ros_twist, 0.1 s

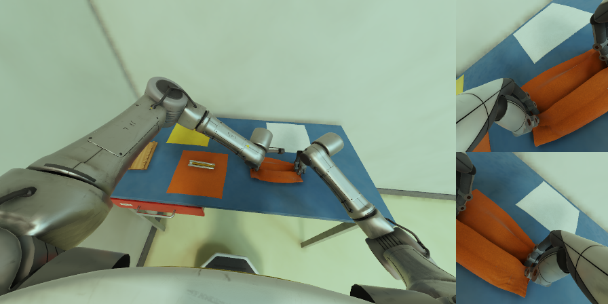R 570 -295 160, -34 -1 -94, 94 1 -34, 0, tips 18 45 134, 25 59 135, 6 58 135, -11 53 131. L 569 -89 160, -35 -1 -94, -94 -1 35, 0, tips 18 -45 133, 25 -59 135, 7 -58 134, -11 -55 132. Base. Head 6 50. Camera 133 6 795, 64 7 -77, 11 -99 0

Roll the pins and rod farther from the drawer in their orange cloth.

right_twist: {linear: {x: -0.007, y: 0.000, z: -0.006}, angular: {x: 0.00, y: 0.00, z: 0.00}}
right_gripper: {position: 0.000}
right_thumb: {thumb_x: 0.000, thumb_y: 0.000, thumb_z: 0.000}
right_index: {index_x: 0.000, index_y: 0.000, index_z: 0.000}
right_middle: {middle_x: 0.000, middle_y: 0.000, middle_z: 0.000}
right_ring: {ring_x: 0.000, ring_y: 0.000, ring_z: 0.000}
left_twist: {linear: {x: -0.006, y: 0.002, z: -0.009}, angular: {x: 0.00, y: 0.00, z: 0.00}}
left_gripper: {position: 0.000}
left_thumb: {thumb_x: 0.000, thumb_y: 0.000, thumb_z: 0.000}
left_index: {index_x: 0.000, index_y: 0.000, index_z: 0.000}
left_middle: {middle_x: 0.000, middle_y: 0.000, middle_z: 0.000}
left_ring: {ring_x: 0.000, ring_y: 0.000, ring_z: 0.000}
cmd_vel: {linear: {x: 0.000, y: 0.000}, angular: {z: 0.00}}
head: {pan: 0.00, tilt: 0.00}
